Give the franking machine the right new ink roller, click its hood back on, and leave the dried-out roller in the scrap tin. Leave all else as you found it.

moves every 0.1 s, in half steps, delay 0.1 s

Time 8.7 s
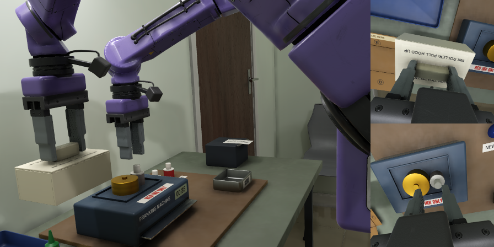C509 R468551451500600500550500587034e544464438 L447534399500600500548500588055e492453332

R506550511
hold
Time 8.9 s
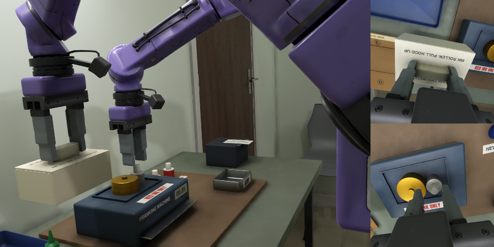C509 R469556453500600500550500587034e543465439 L447534399500600500548500588055e492453332

R501516501500500500497
R500506500500500500497
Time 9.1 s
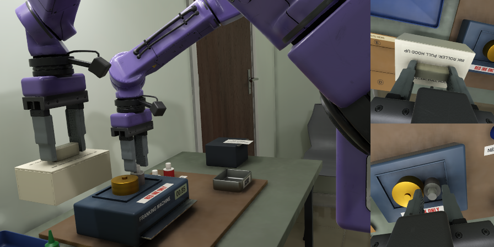C509 R469558453500600500550500587034e543466439 L447534399500600500548500588055e492453332

R500502500500500500469
R500500500
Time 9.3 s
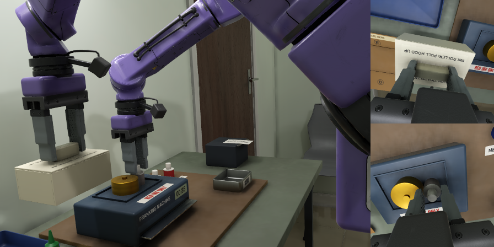C509 R469559453500600500550500587017e543466439 L447534399500600500548500588055e492453332

hold
hold
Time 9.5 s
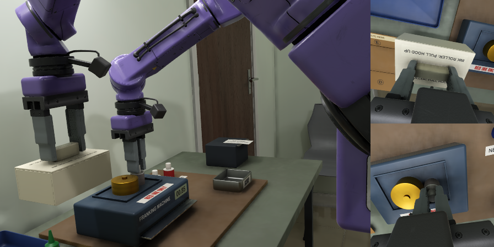C509 R469559453500600500550500587014e543466439 L447534399500600500548500588055e492453332

R500498500
R500488500
R500476500
R504452501
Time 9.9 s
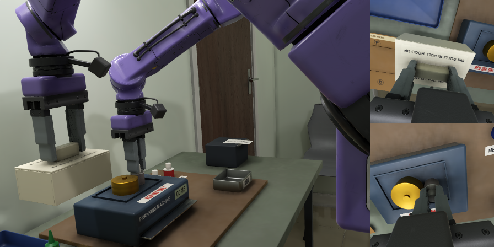C509 R469558453500600500550500587014e543466439 L447534399500600500548500588055e492453332

R510436504
R530438517
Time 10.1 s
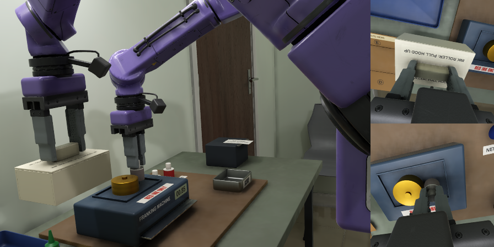C509 R469553453500600500550500587014e544464439 L447534399500600500548500588055e492453332

R555452532
R585476549500500500500
